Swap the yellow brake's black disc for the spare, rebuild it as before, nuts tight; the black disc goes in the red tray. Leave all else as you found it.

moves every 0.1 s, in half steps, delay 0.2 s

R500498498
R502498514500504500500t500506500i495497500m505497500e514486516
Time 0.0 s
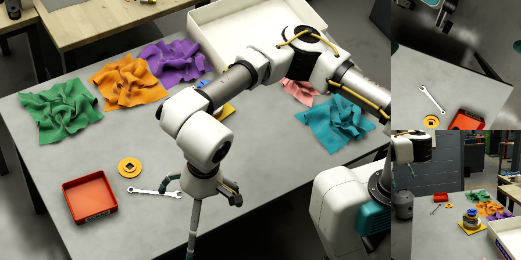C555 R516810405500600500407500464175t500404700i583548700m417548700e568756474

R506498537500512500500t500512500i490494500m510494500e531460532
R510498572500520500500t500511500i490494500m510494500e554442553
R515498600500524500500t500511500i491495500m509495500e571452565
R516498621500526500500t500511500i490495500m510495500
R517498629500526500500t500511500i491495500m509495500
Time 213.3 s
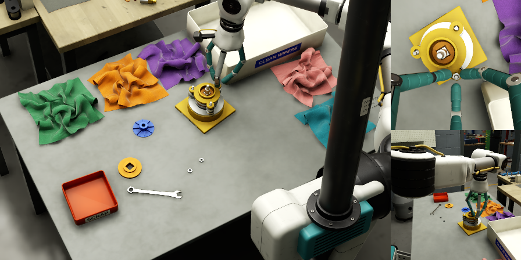C555 R534844526493600494539508592015t500486700i512507699m488507700e622763499

R500496498490636492500
R500496498490636492500
R500498498490636492500
R498498498492636490500
R498498498492636490500
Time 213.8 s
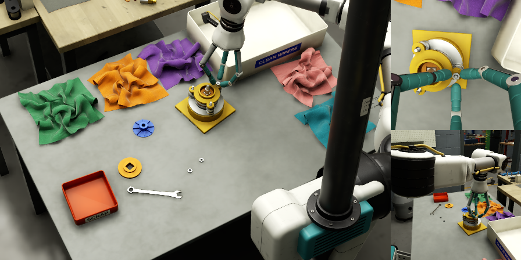C555 R534844526493600493598508518015t500486700i512507699m488507700e622763499

R498496498492636490500e498496502
R498496498492636492500
R500496498492638492500
R500498498490638492500
R500498498490636490500
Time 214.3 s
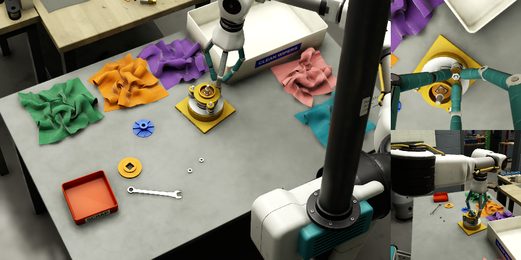C555 R534844526493600494571501429015t500486700i512507699m488507700e622763500

R498498498490636490500
R499498496490636490500e496496501
R499498496492636492500
R500498498492636492500
R498496498492636492500
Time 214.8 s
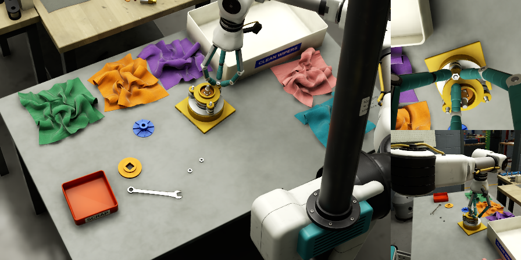C555 R534844526493600493480492402015t500486700i512507699m488507700e622762500

R500496498490636490500
R498496498490636490500
R498498498492614492500
R498498498495572495500
R500498498498534498500
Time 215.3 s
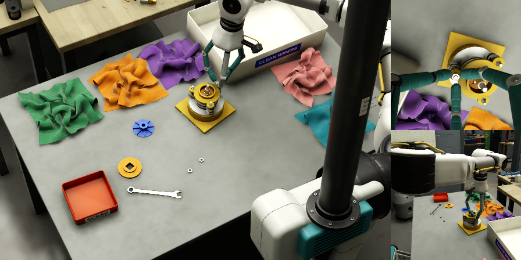C555 R534844526493600493408491461015t500486700i512507699m488507700e622762500

hold
hold
hold
R498506498
R498514498t500503500i498499500m503498500
R498514498t500506500i496498500m505497500
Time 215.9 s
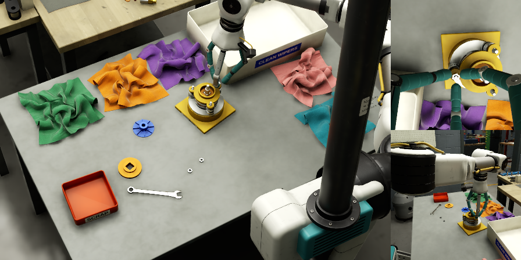C555 R534844526493600493402492483015t500486700i512507699m488507700e622762500

R500510498t500506500i496498500m505497500
Rt500501500i500500501m501499500
R501502496502492500500t500504498i495497498m506496497
R498502498503456503500t500507497i491494496m510494496
R499500496507414506500e500500500
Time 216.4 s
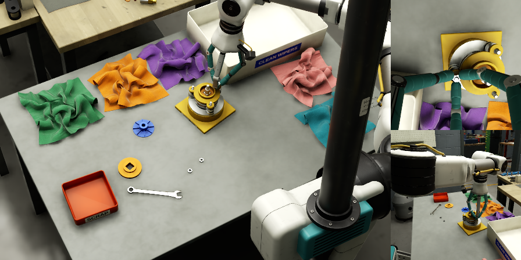C555 R534846526493600494402492483008t500490700i510506700m491505700e622763500

R501500496508380508500
R501500496508366508500m509496497
R500500498509360508500i492495497
R500500498510360508500
R500500498510360508500
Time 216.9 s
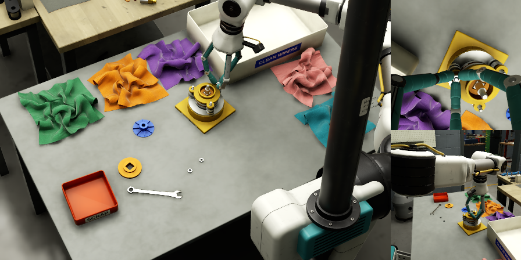C555 R534846526493600494428490432006t500491699i509505699m492504700e622763500

R501500496510360508500
R500500498510360508500e498502500
R500500498510360508500
R499498496510360508500i494493497m511499496
R499498496510360508500
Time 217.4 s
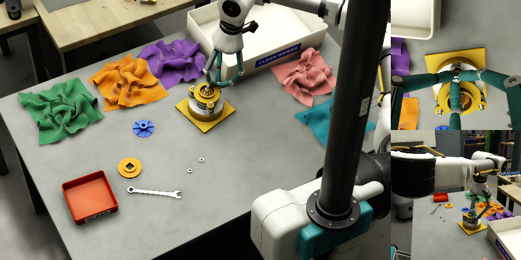C555 R534846526493600494519495402007t500491699i508507699m491503700e622764500

R499498496508358508500i495491497m512502496
R501498496510358510500
R500498498510358510500
R500498498510360510500i492495497m509496497
R500498500510360508500e498500500
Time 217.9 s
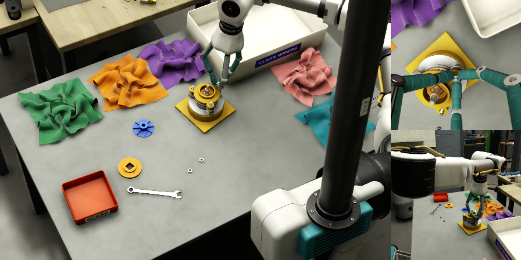C555 R533846526493600494593504463007t500491699i510505699m493506699e622764499

R500498500510360508500
R500498500510360508500
R500500498510360508500
R500500500510360508500i491496497m508495497
R498500500510360510500
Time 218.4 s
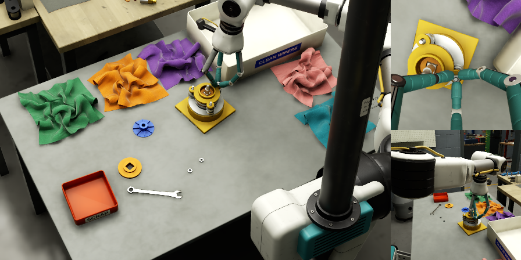C555 R534846526493600494580509559007t500491699i510504699m493506699e622764499

R498500500508358510500
R498498498509358508500e496500501
R498498498510360508500
R498498498510368508500m511498497
R498498498507404508500
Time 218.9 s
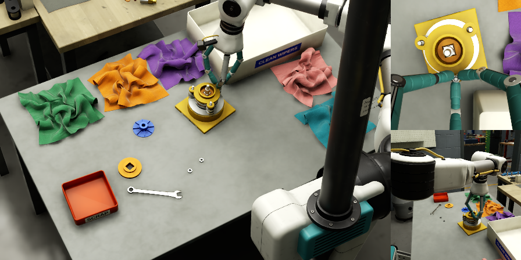C555 R534846526493600493493506600007t500491699i509505699m491504699e622765499

R498496498503446505500m513502497
R496496499502476502500
hold
R494496499502494500500t500504499m514504497
R494496499502494500500
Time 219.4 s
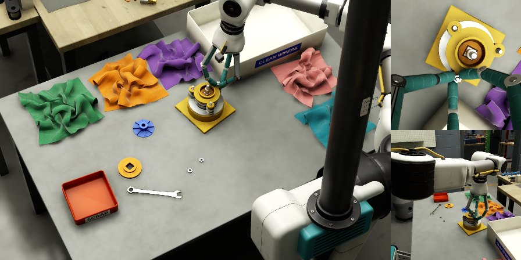C555 R534846526493600493436501577007t500492699i511505699m490500699e622765499

R494496499500494502500
R494496499500494502500
R495494497500492502500
R495494497502488502500
R495494497502484502500
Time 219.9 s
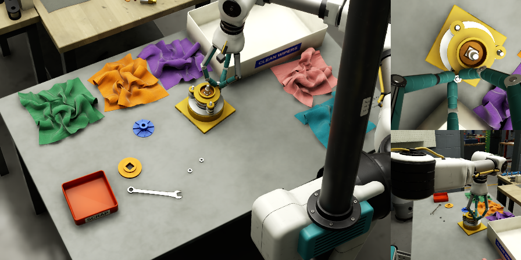C555 R534846526493600493432500573007t500492699i511505699m490500699e622765499

R494494499502482502500
R494494499502482502500
R495494497502484502500
R495494497502488502500i491493496
hold
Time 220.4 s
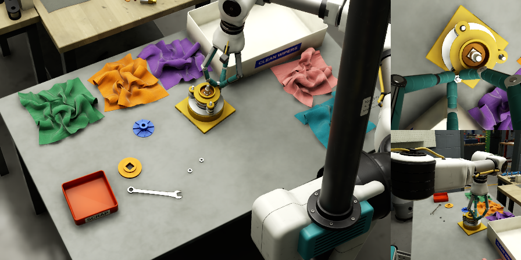C555 R534846526493600493425499566007t500492699i510506700m490499699e622765499

hold
hold
Ri492492496m513506497
hold
Rt500502499i496496498m506503498
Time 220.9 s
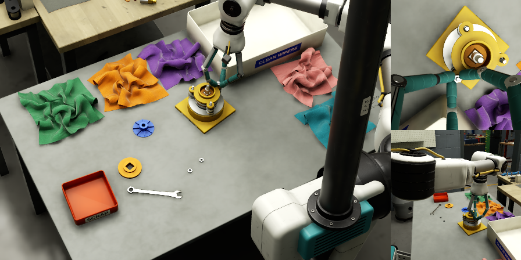C555 R534846526493600493421499561007t500492699i510506700m490498699e622765499

R495496497t500501500i500501500m500501500
R495494497t500499500i501501500m499501500
R497490497t500498500i502501500m499502500
R497486497i504501500m498502500
R498484498t500498499i504502500m497502500
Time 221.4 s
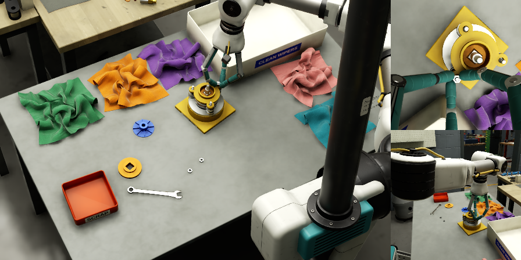C555 R534846526493600493421498561009t500491700i509507699m489498699e622765499

R498488498i502501500
R500492498t500498500i499500500m498503500
Ri498499500m500504500
Rt500498500m501505500
Rt500499500
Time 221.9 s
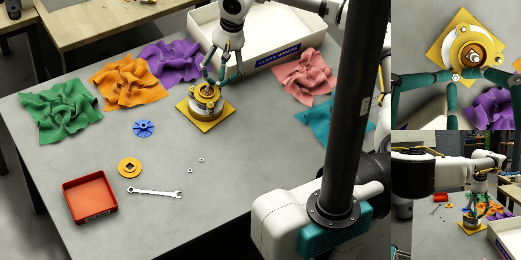C555 R534844526493600493421498562015t500488699i513508699m486502699e622764499

Rm501502500
R498496498500506500500
R498496498498534498500
R498496498495568495500
R500498498493592492500m500501500
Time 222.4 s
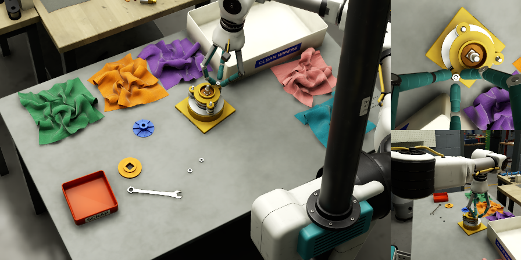C555 R534844526493600493423498563015t500486699i512507699m488506699e622764499

R500498498493602492500e498498500
R500498498493606492500
R498498498493602494500
R498506498495574495500
R498512498
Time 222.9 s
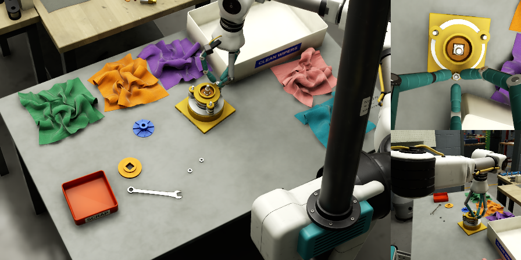C555 R534844526493600494477505597015t500486699i512507699m488507699e622763499

R498512498
R498508498
hold
hold
hold
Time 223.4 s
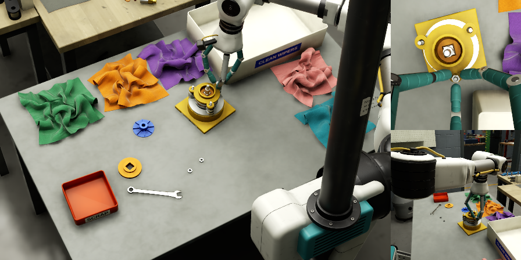C555 R534846526493600493502507600015t500486699i512507699m488507699e622764499

Rt500504500i496498500m504498500
hold
Rt500504500i496497500m504498500
Rt500499500i500499500m504498500
Rm504497500
Rt500503499i496497498m503498498
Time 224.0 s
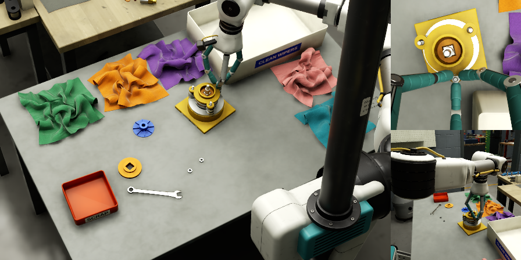C555 R534846526493600493502507600009t500489699i509506700m491506699e621764499

Rt500508498i490494496m508495496
Rt500507498i491495497m507496497
hold
R501496496
Rm508496497
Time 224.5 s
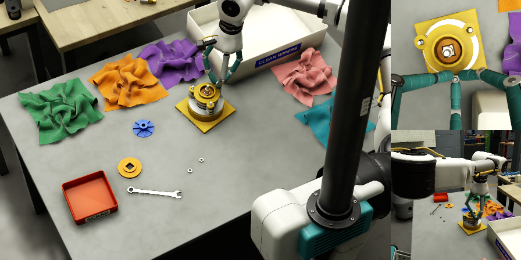C555 R534846526493600493502507600007t500490699i509505699m491505699e621764499

R501496496500498500500
hold
R498496498502496500500i491494496
R498496498502496500500t500506498m509495496
R498496498502496500500i490494496
